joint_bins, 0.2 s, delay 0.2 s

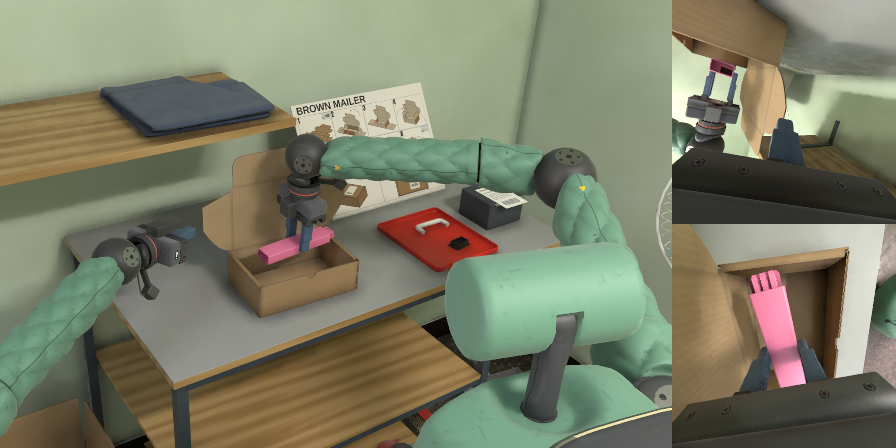R joints 107 22 -102 84 -78 82 -47, 881 11 114, 10 3 -99, -95 -29 -11, 37. L joints 78 61 -74 103 116 -19 149, 897 242 163, 62 -77 -17, 78 63 0, 0. Torso joints 455. Base. Camera -507 529 972, 80 -35 -48, -37 -93 5

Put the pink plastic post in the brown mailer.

125 130 126 133 117 116 132 73 128 128 128 128 128 128 128 1 128 128 128 128
